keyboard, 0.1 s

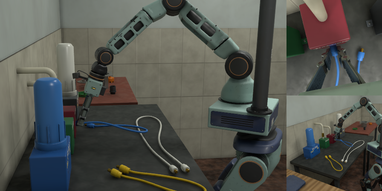R -253 441 1423, -35 94 -4, -14 -1 99, 20. Base. Camera 1345, 0 23 97, 100 -1 0

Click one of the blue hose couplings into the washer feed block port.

> x20
